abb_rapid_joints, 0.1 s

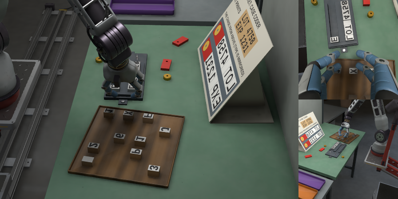R joints 19 21 125 35 46 -40, 723 -39 83, 5 42 -91, 99 -12 0, 39, tips 18 -27 146, 18 28 146, -18 28 146, -18 -27 146. Torso joints 355. Camera 857 -1201 927, -4 80 -60, 100 5 -1
MoveAbsJ [19.4,20.7,124.7,34.8,45.9,-39.9], vmax, fine, tool0;
g_MoveTo 38.8;
Set_thumb [18.4,-27.2,146.2];
Set_index [18.4,27.6,146.4];
Set_middle [-18.4,27.6,146.2];
Set_ring [-18.4,-27.5,146.4];
Set_torso [355.0];

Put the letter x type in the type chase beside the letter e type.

MoveAbsJ [22.3,24.3,122.2,35.3,45.2,-41.4], vmax, fine, tool0;
Set_thumb [18.4,-27.3,146.2];
Set_index [18.4,27.3,145.9];
Set_middle [-18.4,28.6,146.2];
Set_ring [-18.4,-27.2,146.4];
